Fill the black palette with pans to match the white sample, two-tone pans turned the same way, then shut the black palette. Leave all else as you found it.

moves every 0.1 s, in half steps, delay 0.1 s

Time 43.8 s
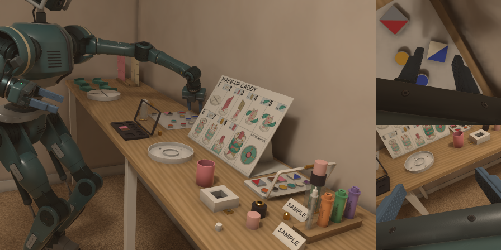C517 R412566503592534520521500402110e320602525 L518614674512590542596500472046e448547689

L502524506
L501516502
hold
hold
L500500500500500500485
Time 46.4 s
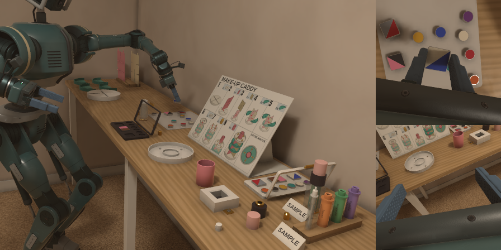C517 R412566503592534520521500402110e320602525 L492595658544590502504500400035e434532724

L447472467501560502500
L447470467498560501500
L447470467498560501500
L448468468500560500500
L446468469501560502500
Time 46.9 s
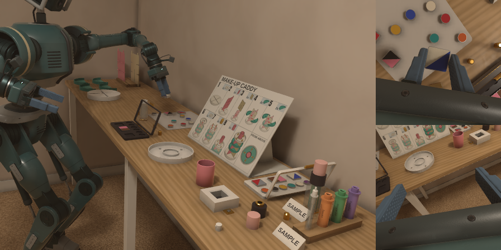C517 R412566503592534520521500402110e320602525 L478587650539590479452500412035e427532731

L444470468501560502500e485490514
L443474466500562500500e489492511
L441478466500562500500e492496508
L439488467500560500500e497500503
L439494465500560500500e501496498
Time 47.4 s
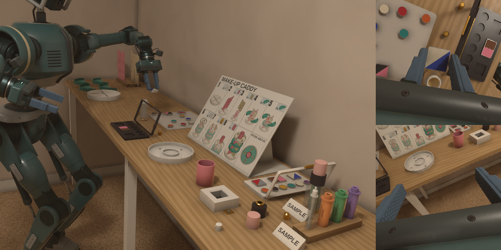C517 R412566503592534520521500402110e320602525 L463581642522590462413500450035e425531734

L439506465500560500500e508502492
L441516466501562502500
L444526468501560502500
L446534469500560500500
L448542470500560500500
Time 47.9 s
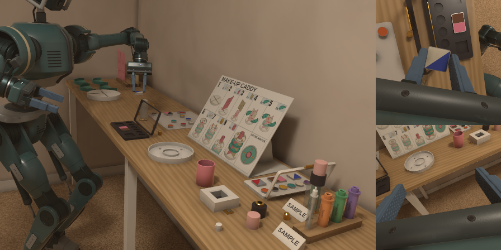C517 R412566503592534520521500402110e320602525 L447585633499590456400500503035e429532730

L453546473500560500500
L460548476500560500500
L463552479500562500500e532516458
L466554482500562500500
L469556484500560500500
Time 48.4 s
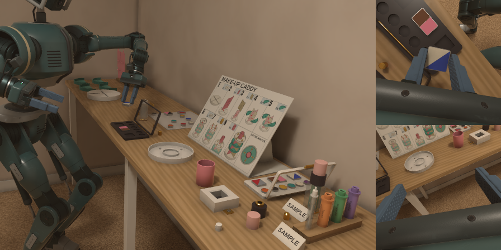C517 R412566503592534520521500402110e320602525 L437598627476590463416500555035e436537721

L476556488500556500500
L481556491500554500500
L488548493500546500500
L491538496500536500500
L495524497499524498500
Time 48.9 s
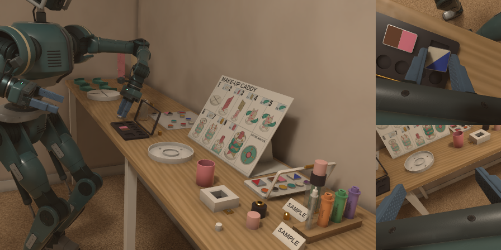C517 R412566503592534520521500402110e320602525 L432611624462590477448500585035e442544710

L498516499501516498500
hold
L500502500500502500500
hold
hold
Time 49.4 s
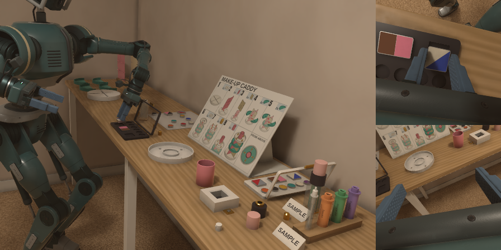C517 R412566503592534520521500402110e320602525 L432614624461590480454500589035e443545708

L495508497
L490516494
L490518494499498502500
L497514497
L499512498e502502493
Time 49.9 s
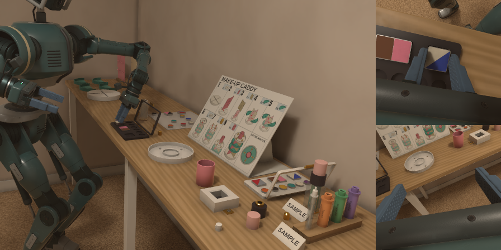C517 R412566503592534520521500402110e320602525 L430617623461589479453500588035e443547708

L499510498e503496495
L500508500
L502506499500500500510
L502508499500500500506
L500506500
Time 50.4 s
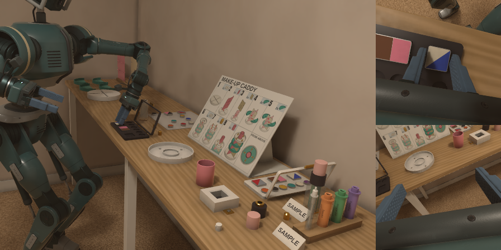C517 R412566503592534520521500402110e320602525 L430618623460589479453500588042e443547707

hold
hold
hold
L500498500
L500498500500500500490
L500498500
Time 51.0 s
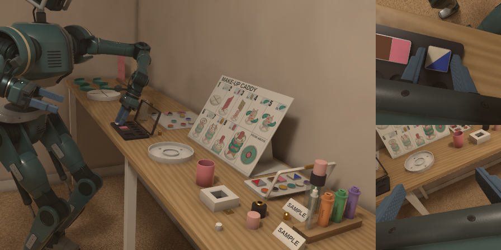C517 R412566503592534520521500402110e320602525 L430618623461589479453500588036e443547707

hold
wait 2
L500498500
L500496500
L498496501
hold
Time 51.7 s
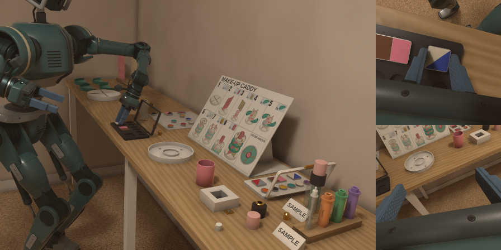C517 R412566503592534520521500402110e320602525 L430618623460589479453500588035e443547707

hold
L500504500500500500510
L500504500500500500506
hold
hold
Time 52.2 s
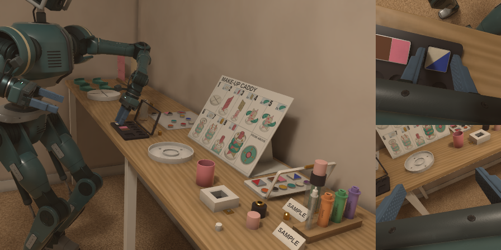C517 R412566503592534520521500402110e320602525 L430618623461589479453500588041e443547707

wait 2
L500490500
L501478502500498500505
L503458503501490498500
L506440509501478498500
L513416519501464498500
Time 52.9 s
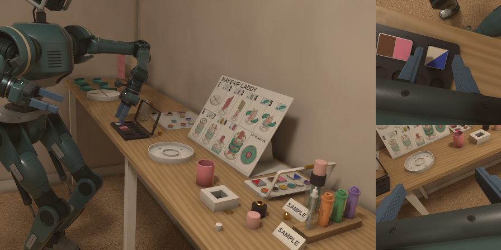C517 R412566503592534520521500402110e320602525 L431610624463590477447500585046e442543710

L523402531501454498500
L533396545501448498500
L542400557502446499500e446460575
L558418569502446499500e439468574
L571442578502446499500
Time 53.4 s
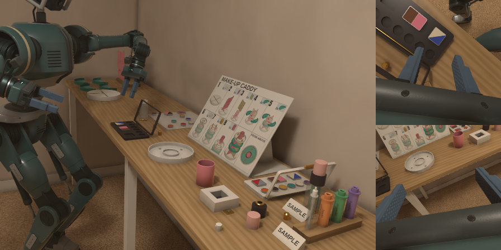C517 R412566503592534520521500402110e320602525 L440585637479591464415501552046e430533729

L585476585504444499500
L594504587504444499500
L594526587504446499500
L594534587504446499500
L592538587504444499500
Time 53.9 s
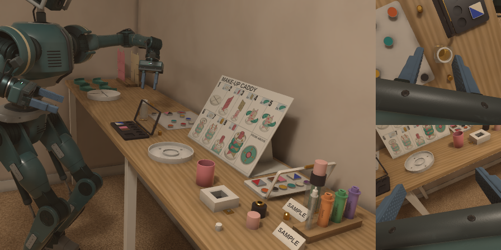C517 R412566503592534520521500402110e320602525 L464586659499592461400501505046e418536740

L590542588504444501500
L588548586504446501500
L585556583504446501500e499502498
L579562578504446499500
L571560570504450499500
